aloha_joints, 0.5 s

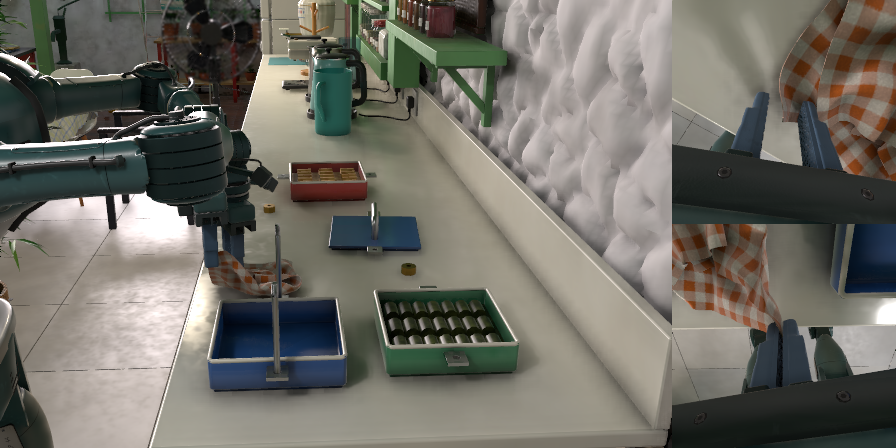R joints 96 22 -96 109 -86 84 -95, 380 -29 97, 0 0 -100, 3 -100 0, 2. L joints 90 37 -103 106 -94 78 -94, 427 131 20, 0 0 -100, 27 -96 0, 28. Torso joints 507. Base. Camera 329 -1102 534, 21 92 -34, 97 -23 0
[1.562, 0.642, -1.796, 1.856, -1.640, 1.356, -1.646, 0.25, 1.683, 0.386, -1.681, 1.909, -1.495, 1.469, -1.662, 0.02, 0.507, 0.000, 0.000, 0.000]

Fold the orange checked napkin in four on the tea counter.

[1.547, 0.641, -1.804, 1.850, -1.657, 1.340, -1.648, 0.00, 1.683, 0.385, -1.681, 1.909, -1.495, 1.469, -1.661, 0.00, 0.507, 0.000, 0.000, 0.000]
